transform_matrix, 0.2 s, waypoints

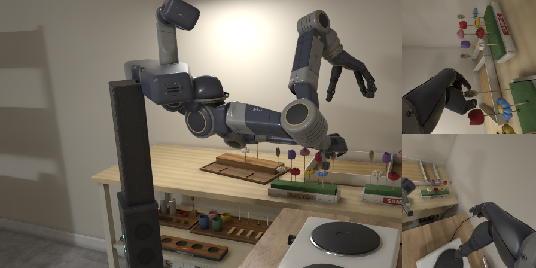R 486 -295 494, 1 1 -100, 100 -8 1, 96, tips 15 -12 123, 21 106 124, 4 106 125, -13 107 122, -28 104 102. L 675 64 180, 28 73 -62, -96 25 -14, 15, tips 15 -26 125, 16 -69 125, 6 -44 67, -10 -41 60, -22 -41 54. Base. Camera -286 -1393 743, 27 93 -25, 95 -30 -7
right matrix: 0.084 0.996 0.009 0.486 0.996 -0.084 0.010 -0.295 0.011 0.008 -1.000 0.494; gripper: 0.096; thumb: 0.015 -0.012 0.123; index: 0.021 0.106 0.124; middle: 0.004 0.106 0.125; ring: -0.013 0.107 0.122; little: -0.028 0.104 0.102
left matrix: -0.049 -0.959 0.280 0.675 -0.637 0.246 0.731 0.064 -0.770 -0.143 -0.622 0.180; gripper: 0.015; thumb: 0.015 -0.026 0.125; index: 0.016 -0.069 0.125; middle: 0.006 -0.044 0.067; ring: -0.010 -0.041 0.060; little: -0.022 -0.041 0.054
base: 0.000 0.000 0.000

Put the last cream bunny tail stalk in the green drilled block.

right matrix: 0.084 0.996 0.009 0.486 0.996 -0.084 0.009 -0.295 0.009 0.009 -1.000 0.494
left matrix: -0.049 -0.959 0.280 0.672 -0.637 0.246 0.731 0.057 -0.770 -0.143 -0.622 0.189; gripper: 0.016; thumb: 0.015 -0.025 0.125; middle: 0.006 -0.044 0.073; ring: -0.010 -0.041 0.063; little: -0.021 -0.039 0.058
